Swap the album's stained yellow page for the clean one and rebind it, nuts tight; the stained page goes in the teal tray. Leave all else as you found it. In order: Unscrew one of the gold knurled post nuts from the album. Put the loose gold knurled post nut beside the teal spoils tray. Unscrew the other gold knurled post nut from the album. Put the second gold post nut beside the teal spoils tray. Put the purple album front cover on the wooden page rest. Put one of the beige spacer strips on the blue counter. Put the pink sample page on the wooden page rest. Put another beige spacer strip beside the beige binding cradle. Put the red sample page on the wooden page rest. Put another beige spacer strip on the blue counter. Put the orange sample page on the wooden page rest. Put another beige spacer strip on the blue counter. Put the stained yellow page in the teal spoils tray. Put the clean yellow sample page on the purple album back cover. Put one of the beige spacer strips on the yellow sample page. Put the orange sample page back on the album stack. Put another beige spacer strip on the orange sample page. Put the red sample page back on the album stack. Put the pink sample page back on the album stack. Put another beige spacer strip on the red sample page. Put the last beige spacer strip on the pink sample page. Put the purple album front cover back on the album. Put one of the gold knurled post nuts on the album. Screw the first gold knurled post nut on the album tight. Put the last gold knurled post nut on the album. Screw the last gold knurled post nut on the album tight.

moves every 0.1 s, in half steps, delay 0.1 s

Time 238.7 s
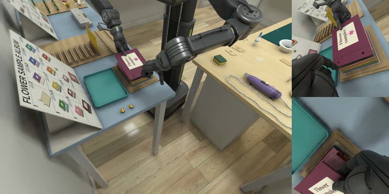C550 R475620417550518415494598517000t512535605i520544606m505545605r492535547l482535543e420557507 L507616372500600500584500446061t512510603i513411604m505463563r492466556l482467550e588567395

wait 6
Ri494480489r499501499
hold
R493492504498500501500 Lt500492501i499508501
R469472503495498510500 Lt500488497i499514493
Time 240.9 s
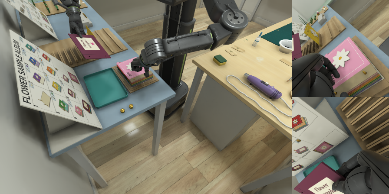C550 R421599422560519422462592493000t513535605i521544605m505545605r491536547l482535543e413547531 L496625389500600500560500420018t513482590i514441591m505463562r492466555l482467550e577571392

R357526551475492514500 Lt501499500r500500501
R361538553472498516500 Lr500499500
R364548553469502519500 L500500503t500499500m500499500l501499500
R368558555464508520500
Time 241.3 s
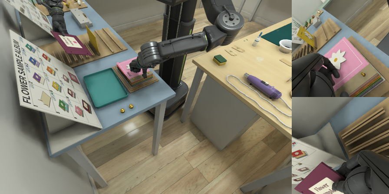C550 R398602430563513424457588479000t513535605i521544605m505545605r491536547l482535543e413559535 L495628391500600500556500417017t514482590i514440591m505464562r492466556l482468550e575572392

R375564554463512521500t508537476i494480489m498484491
R392562550466516521500
R410558542470516520500
R426552537473516518500
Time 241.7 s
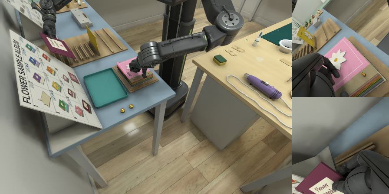C550 R374612439558503419446576464000t513535605i520544606m506545605r491536547l482535543e418573530 L495628391500600500556500417017t514481590i514440591m505463562r492466555l483467550e574572392

R454538526482512513500
hold
hold
hold
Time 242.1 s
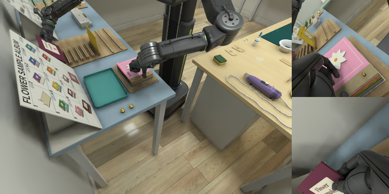C550 R366617442553499415439569461000t513535605i520544606m506545605r491536547l482535543e421577523 L495628391500600500556500417017t514481590i514440591m505463562r492466555l483467550e574572392

R503496500
hold
hold
hold
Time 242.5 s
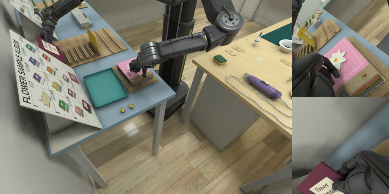C550 R366618442553499415438568461000t513535605i520544606m506545605r491536547l482535543e421577521 L495628391500600500556500417017t514481590i514440591m505463562r492466555l483467550e574572392

hold
hold
hold
L503500500
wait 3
R511512507497500500500 L503512500498500501500
R516524510496502498500 L503524500t500498500i500502500
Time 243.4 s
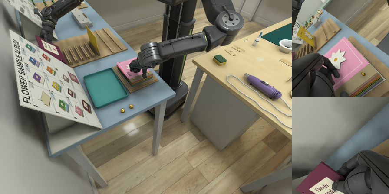C550 R366618442553499415438568461000t513535605i520544606m506545605r491536547l482535543e421577521 L495628391500600500556500417017t514481590i514440591m505463562r492466555l483467550e575572392

R522536510495502497500 L501526502t501495500i501505500
R523538512495502497500t505530484i496484492m498488493
R519526510t502511496i499495498m499496498 Li500505500
R515514508497500497500t500499500i500501500m501500500 L501500502t500502500i500505500
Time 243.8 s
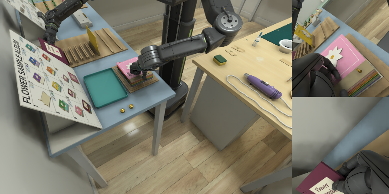C550 R368622443552496415439568460000t513535605i520544606m506545605r491536547l482535543e422580522 L495632391500600500556500417012t514478590i515444591m505463562r492466555l483467550e574573393

Rt500499500m501501500 Lt499503500
R507498505t500499500i500502500m501502500 Li500505500
R507496505502500499500t500499500i500502500m500502500 Li501505500
R505494509t500495500i499505500m500505500r500499501l500500501 Lt500499500i500501500
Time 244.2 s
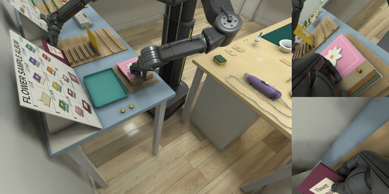C550 R369624444552495415440569459002t513532605i520546606m506547605r491536547l482535543e423581523 L495632391500600500556500417012t514480590i515448592m505463562r492466555l483467550e574573393

R492494528505506503500t500491500i499508500m499509500 Lt500497499i500502498m500500499r500500499l500500499
R479494547508510506500i500507500m499507500r500498505l501498504 Lt501495499i501503498m500500497r500500497l500500498
R472490563513510510500t500496499r500499503l501497504 Li501504498
R477484569516508507500m500499500r500499506l501499504 Li501506498m500500497l500500498
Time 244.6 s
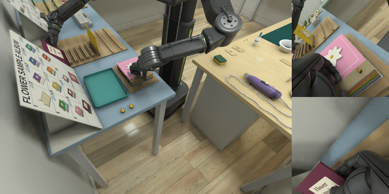C550 R367624448549498413437569463018t513524605i520554606m506556605r491534550l482534545e421581533 L495632391500600500556500417010t514478591i515448592m505463560r492466554l482467549e574573393

R493476566524502503500l500500503 L501500502i500506498m500500497r500500498l500500498
R512466558528498499500 L501498502r500500498
R538458541536494496500r500500502e477422580 L501490502m500500497r500500498l500500498
R559456523540490492500l500500501e479416562 L501482502
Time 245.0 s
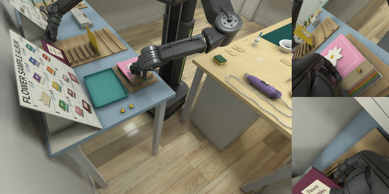C550 R365621457547509412435571472018t513524604i520555606m506555605r491534554l482533549e418576544 L495632391500600500556500417010t514478591i515448592m505463557r492466552l482467547e574573393

R580460498545490491500 L501472502t500497498m500500498r500500498l500499498
R591464475546492492500 L503470500
R599470450546496495500 L503478500
R603476430544498496500
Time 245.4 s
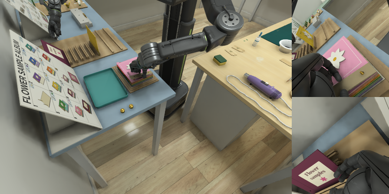C550 R378615458552529420440579489018t513524604i520555606m506554605r491534556l482533550e415560552 L495628391500600499556500417010t514478591i515448593m505463555r492466549l482466544e575571392

R606484415540500498500 Lr500499499
R607490406536502499500
R609496402531506500500e492458404 L501498502
R609500402530508501500e499462393
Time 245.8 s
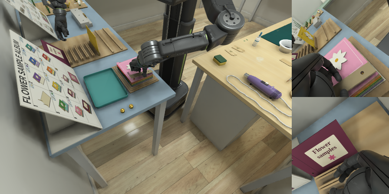C550 R393614447553543427441581505018t513524604i520555606m506554605r491534556l482533550e413554545 L495627391500600500556500417009t514478591i515448593m505463555r492465549l482466544e575571392

R610506404527510501500e505470383 L501498502
R610508407526512499500e514476378
R613514411523516496500
R615514416520518496500
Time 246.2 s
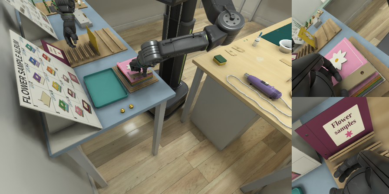C550 R410615431549554432442579520018t513524604i520555606m506554605r491534556l482533550e413549528 L495627391500600500556500417009t514478591i515448593m505463555r492465548l482466544e575572392

R621520426519522492500
R626520438518526490500
R628524456514530486500
R631526478511532482500
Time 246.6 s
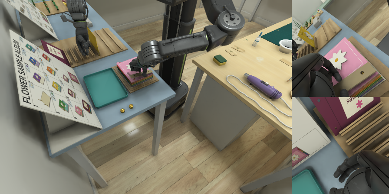C550 R431619417543561433449578537018t513524604i520555606m506554605r491534556l482533550e419548507 L495627391500600500556500417009t514478591i515448593m505463555r492465548l482466544e575571392

R626528500507534481500e524508454
R619528519505534478500e517508470
R599528526503530479500
R579530528502524480500
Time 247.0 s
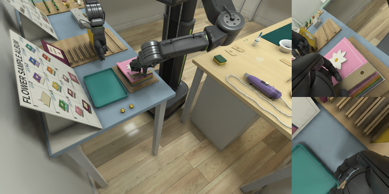C550 R449623416537560429463580548018t513524604i520555606m506554605r491534556l482533550e422548501 L495627391500600500556500417009t514478591i515448593m505463555r492465548l482466544e575572392

R554534517501516486500
R535534504
R520524499
hold
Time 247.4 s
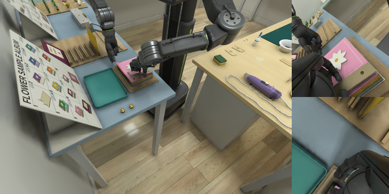C550 R459628418534557425476582552018t513524604i520555606m506554605r491534556l482533550e423552500 L495627391500600500556500417009t514478591i515448593m505463555r492465548l482466544e575571392

R504504502 Lt498497498i501506497r500499500
hold
hold
hold
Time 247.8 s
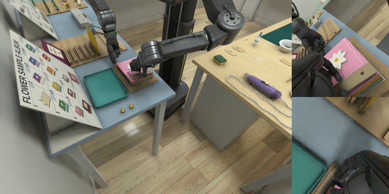C550 R461630418534557425476582552018t513524604i520555606m506554605r491534556l482533550e424553499 L495627391500600500556500417009t514477591i515448593m505463555r492465548l482466544e575571392

L498496501505500493500
L498492501510500487500e471492491
L496490501513500481500e463480487
L496488501512500480500e459476485
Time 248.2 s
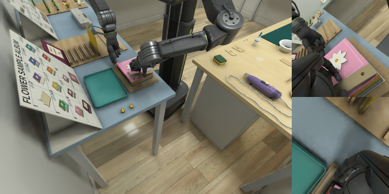C550 R461630418534557425476582552018t513524604i520555606m506554605r491534556l482533550e424553499 L495627391503600502556500417009t513477591i515448593m505463555r492464548l482466544e573571392

L498488501508500485500e467478489
L500488503e481482493
hold
hold
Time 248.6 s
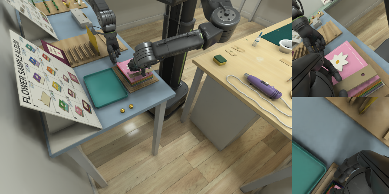C550 R461630418534557425476582552018t513524604i520555606m506554605r491534556l482533550e424553499 L495625391511599507556500417009t513477591i515448593m505463555r492464548l482466544e569567390

hold
hold
R503500497 L508488488e500488497
R503500492 L516482473e503476495
